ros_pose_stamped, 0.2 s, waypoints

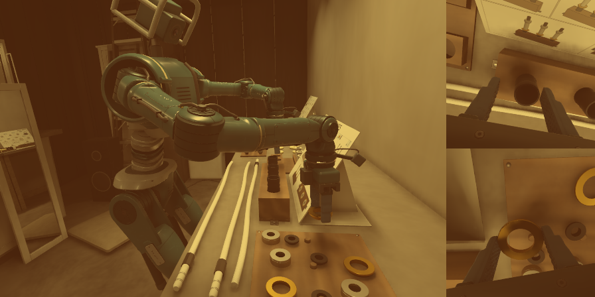R 515 -252 75, 2 0 -100, 19 -98 0, 57. L 424 153 140, 3 0 -100, 0 -100 0, 56. Base. Camera 394 -874 388, -18 96 -23, 98 16 -7
right_pose: {position: {x: 0.5148, y: -0.2522, z: 0.0746}, orientation: {x: -0.996, y: -0.094, z: -0.008, w: 0.002}}
right_gripper: {position: 0.0569}
left_pose: {position: {x: 0.4241, y: 0.1529, z: 0.1397}, orientation: {x: -1.000, y: 0.001, z: -0.013, w: 0.001}}
left_gripper: {position: 0.0563}
base: {forward: 0.0000, left: 0.0000, turn_left: 0.000}

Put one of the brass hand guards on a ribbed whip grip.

right_pose: {position: {x: 0.4923, y: -0.2184, z: 0.1050}, orientation: {x: -0.996, y: -0.094, z: -0.009, w: 0.004}}
right_gripper: {position: 0.0472}
left_pose: {position: {x: 0.4552, y: 0.1837, z: 0.1639}, orientation: {x: -1.000, y: 0.001, z: -0.026, w: 0.003}}
